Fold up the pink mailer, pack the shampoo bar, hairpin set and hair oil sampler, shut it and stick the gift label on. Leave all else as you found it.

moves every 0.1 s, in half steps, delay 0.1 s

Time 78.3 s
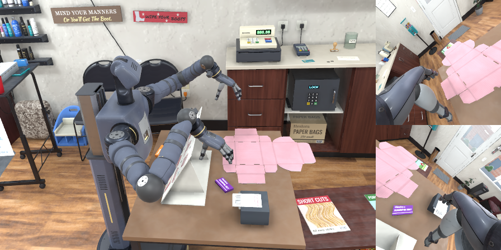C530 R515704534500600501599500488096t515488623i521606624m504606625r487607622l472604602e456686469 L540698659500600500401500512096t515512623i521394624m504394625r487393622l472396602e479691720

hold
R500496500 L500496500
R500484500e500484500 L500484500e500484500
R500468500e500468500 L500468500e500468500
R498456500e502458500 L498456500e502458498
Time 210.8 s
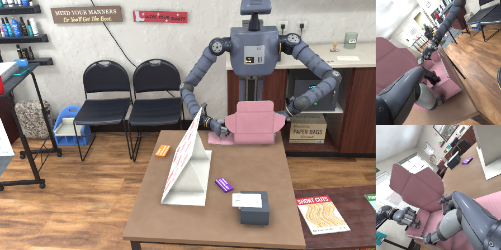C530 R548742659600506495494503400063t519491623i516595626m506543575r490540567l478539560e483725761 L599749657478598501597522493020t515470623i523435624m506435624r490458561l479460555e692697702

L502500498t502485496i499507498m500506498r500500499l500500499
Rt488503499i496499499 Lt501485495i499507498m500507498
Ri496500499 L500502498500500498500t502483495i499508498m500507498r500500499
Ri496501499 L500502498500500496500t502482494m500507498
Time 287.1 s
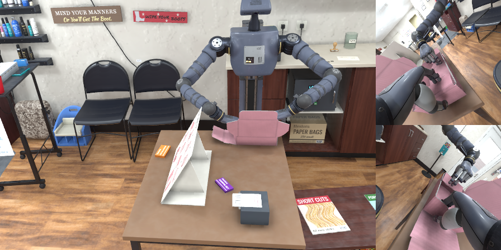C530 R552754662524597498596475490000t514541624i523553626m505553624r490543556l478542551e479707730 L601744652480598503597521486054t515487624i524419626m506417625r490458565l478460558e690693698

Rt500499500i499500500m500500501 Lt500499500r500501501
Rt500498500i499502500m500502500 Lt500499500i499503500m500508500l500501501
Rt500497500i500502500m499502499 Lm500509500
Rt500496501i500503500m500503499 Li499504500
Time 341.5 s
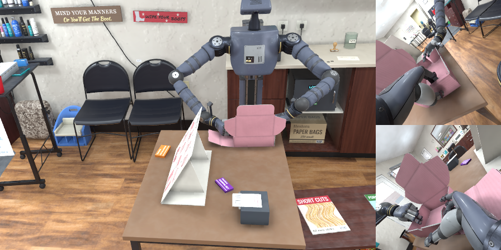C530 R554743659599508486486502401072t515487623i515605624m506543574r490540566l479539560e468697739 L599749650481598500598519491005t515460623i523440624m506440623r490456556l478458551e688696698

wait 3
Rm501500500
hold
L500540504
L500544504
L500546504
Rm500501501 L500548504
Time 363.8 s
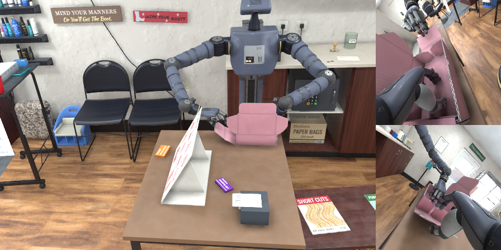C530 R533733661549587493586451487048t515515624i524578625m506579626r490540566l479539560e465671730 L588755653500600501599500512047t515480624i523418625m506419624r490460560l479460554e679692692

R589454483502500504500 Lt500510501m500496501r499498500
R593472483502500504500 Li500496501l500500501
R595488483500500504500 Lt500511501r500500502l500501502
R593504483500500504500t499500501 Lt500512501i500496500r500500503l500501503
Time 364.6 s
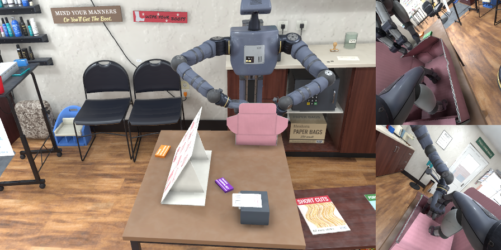C530 R566726656543590495589456487051t515512625i524578625m506579626r490540566l479539560e476666715 L588755653500600501599500512056t515486624i523415625m506416625r490459563l479460557e679692692

Rt500505499 Lt500506500l500500501
R504504496 Lr500501501
R490500497t500505499
R464496502
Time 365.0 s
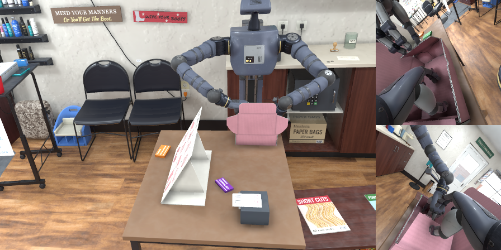C530 R566726656544590494589456487049t514514624i524578625m506579626r490540566l479539560e476666715 L588755653500600501599500512060t515490624i523415625m506415624r490460564l479460558e679692692

R444492505500500498500 Ll500500501
R440490506500500496500t501501500
R440496504t501500500
R440510504502500498500t501499501
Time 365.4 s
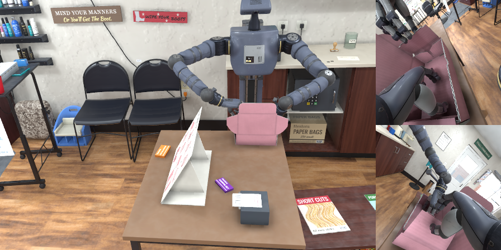C530 R555723658545589494588454487046t515518624i524578625m506579626r490540566l479539560e469666722 L588755653500600501599500512061t515490624i523415625m506415624r490460564l478460559e679692692

R438518506502500498500
R438520506500500498500
R430518507499500494500t500499500
R420520508499500488500
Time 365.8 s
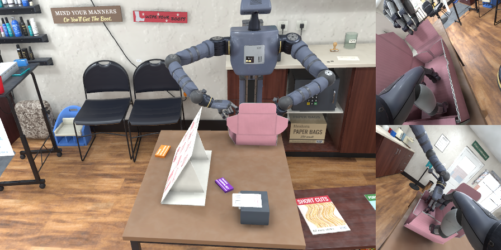C530 R541726660547588493587453487047t515516625i524578625m506579626r490540566l479539560e465669730 L588755653500600501599500512061t515490624i523414625m506415624r490460564l478460559e679692692

R410518509498500482500
R407512511498500478500
R417528510498500480500
R439562512498500484500e508534495
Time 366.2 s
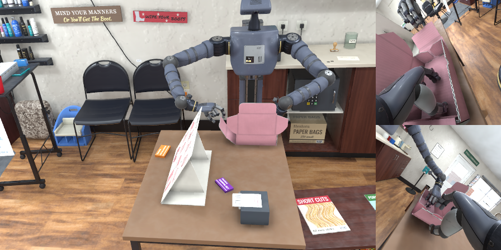C530 R521729663559580491580441488048t515516625i524578625m506579626r490540566l479539560e462675736 L588755653500600501599500512061t515490624i523414625m506415624r490460564l478460559e679692692

R465566509501500490500e511532491
R486534501
hold
R500502496500500500500
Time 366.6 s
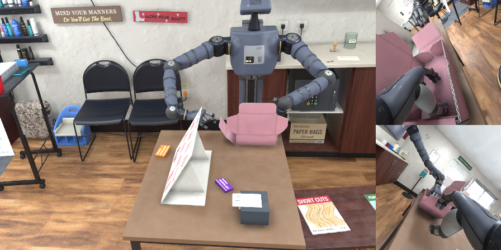C530 R515739665564576491576436488048t515516625i524578625m506579626r490540566l479539560e463679735 L588755653500600501599500512061t515491624i523415625m506415624r490460564l478460559e679692692

hold
hold
R525514491500500498500
R551522489500498496500
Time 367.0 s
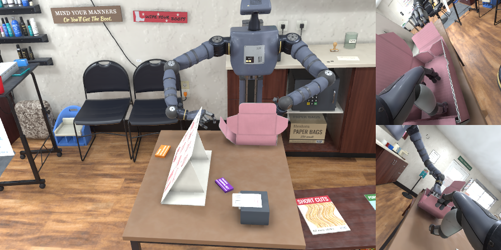C530 R515739665564576491575435488048t515516625i524578625m506579626r490540566l479539560e464680734 L588755653500600501599500512061t515491624i523415625m506415624r490460564l478460559e679692692

R573500485499498494500
R585470484499500494500
R593470485499500494500
R593486485
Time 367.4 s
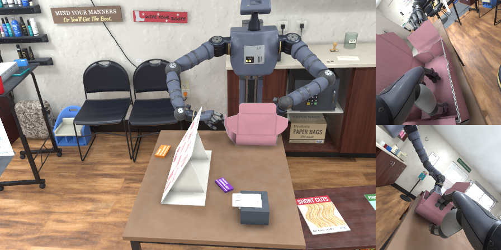C530 R532737662567573491573432490047t515516625i524578625m506578625r490540566l479539560e466681731 L588755653500600501599500512061t515491624i523415625m506415624r490460564l478460559e679692692

R587504483500502504500e519500470
R577516484501500514500
R561522488505500526500
R547526491505500534500
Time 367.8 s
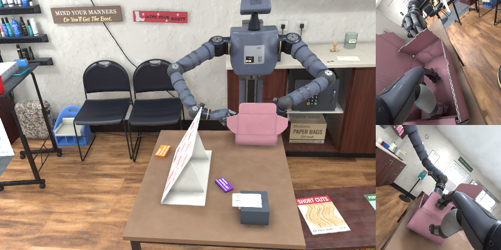C530 R550738660563578492577437489046t515516625i524578625m506576625r490540566l479539560e471679724 L588755653500600501599500512061t515491624i523415625m506415624r490460564l478460559e679692692

R531526493506500536500
R520522494505500534500m500502501
R508514495502500522500
R500506496501500508500
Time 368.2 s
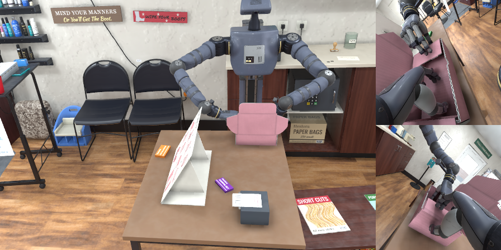C530 R555743659542591495590458487048t515515625i524578625m506579625r490540566l479539560e474672718 L588755653500600501599500512061t515490624i523415625m506415624r490460564l478460559e679692692

hold
hold
R500508496502502504500t500505500i500496500
R500514498503502508500i500490500
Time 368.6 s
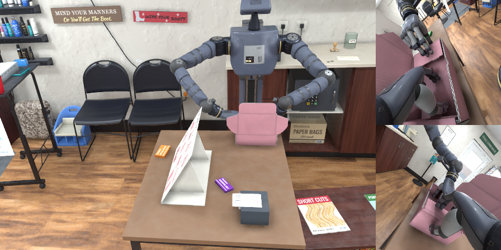C530 R555743659540591495590459487048t515516625i524578625m506580626r490540566l479539560e474671717 L588755653500600501599500512061t515490624i523414625m506415624r490460564l478460559e679692692

R500516498t500505500i500494501
R498518498t500506499i499498500m500496499l500500499
R494520499t500508499r500501498l500500498
R494520499t500508499i499497499m500495499
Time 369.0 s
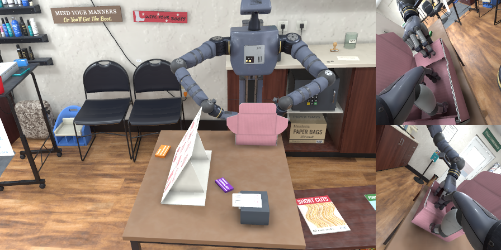C530 R554746659537593495592462486040t515521624i524575626m506577625r490540566l478539560e475672717 L588755653500600501599500512061t515490624i523414625m506415624r490460564l478460559e679692692

R496522496t500505499i500494499r500500498l501500498
R496522496m500496499r500500498
R498520498i500494499
R500520498500500504500t500503500m500498500
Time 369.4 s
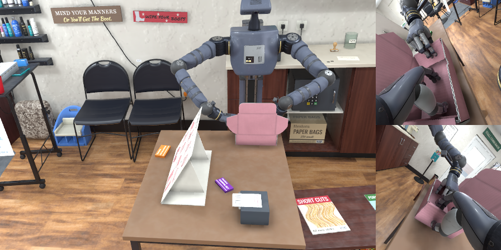C530 R553748659538593495591462486032t515525623i524572625m506574624r490541563l479539557e475674717 L588755653500600500599500512061t515490624i523414625m506415624r490460564l478460559e679692692

R502522498504500516500
R504524498507500525500i500497500
R504524498506500520500t500503500m500498500l500501500
Rt500503500i500497500
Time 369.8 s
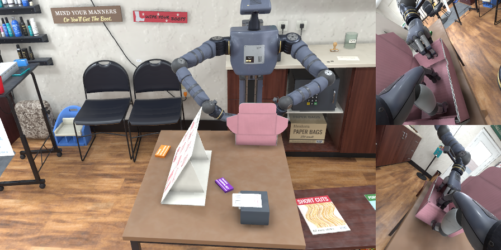C530 R553749659526596495595474486030t515526624i524571625m506572624r490541560l479539557e477667713 L588755653500600500599500512061t514490624i523414625m506414624r490460564l478460559e679692692

Rt500505499m500498500
R500520500504500502500t500506499i499496500m500497500
Rt500507498i499495499r500500503l500500499
Rt500508498i499495499m500496499
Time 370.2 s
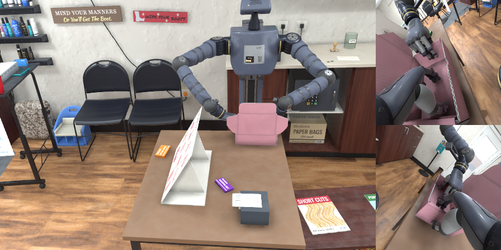C530 R553749659524597495596476485027t516527624i524569625m506570625r490541559l479540557e478666713 L588755653500600500599500512061t514490624i523414625m506414624r490460564l478460559e679692692

Rt500510498i500495499m500496499r500500502
Rt501511497i500495499l500500499
Rt501512497i499495499m500496499r500500501l501500498
Rt501514497i499494499l501501498
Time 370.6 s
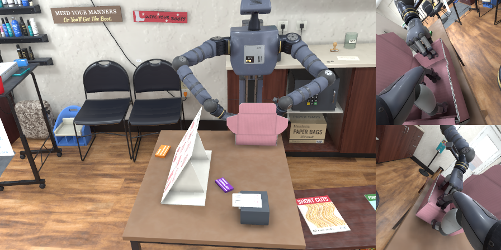C530 R553750659524597495596476485024t516528624i524567625m506568624r490542559l478540556e478666713 L588755653500600500599500512061t514490624i523414625m506414624r490460564l478460559e679692692

Rt501514496m500496499r499500500l501501498
Rt501512497i500496499m500498499r499500499l500501498
Rt500508498i500499500m500501500r500500498l500500498
Rt500510498i500499500m500501500l500501498
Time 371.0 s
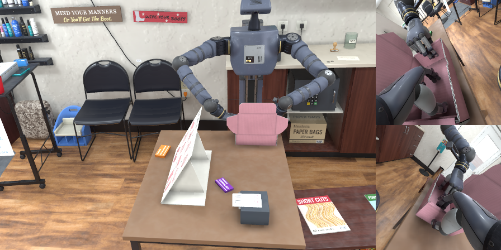C530 R553750659523597495596476486022t516529624i524565625m506566624r489543558l478541553e478666713 L588755653500600500599500512061t514490624i523414625m506414624r490460564l478460559e679692692

R500512498504500496500t501520494i499494499m500496499r500499500l500500499
R496506498t502521493i499493498m500494498l500500501
R496502498t502522493i499491498m500492498r500498501
R496500498504500500500t502522493i499491498m499493498l501500501
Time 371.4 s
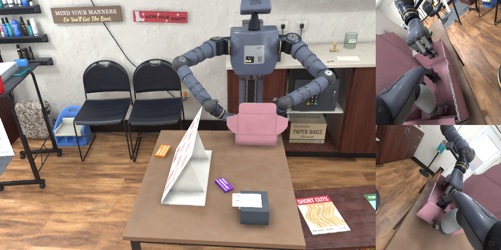C530 R553750659524597496596476486018t515531623i523564624m506564623r490544558l478541552e477666713 L588755653500600500599500512061t514490624i523414625m506415624r490460564l478460559e679692692

R496500498504500502500t502523492i499492498m499494498
R494500499502500502500t502524491i499489497m499491497
R494498499502500502500t503525490i499488496m500490496
R494498499502500504500t503525490i498486496m500488496
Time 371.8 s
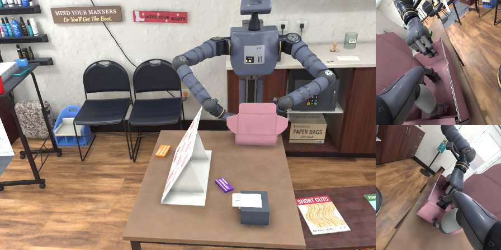C530 R552749660522597497596478486015t515534623i524564625m506564624r490542558l479541553e478665713 L588755653500600501599500512061t515490624i523414625m506414624r490460564l478460559e679692692

R494500499502500504500t503525490i498485495m500487495
R494502499500500504500t503526489i498484494m499486494r500500499l500500499
hold
Rt503527488i497482494m499485494r500501499
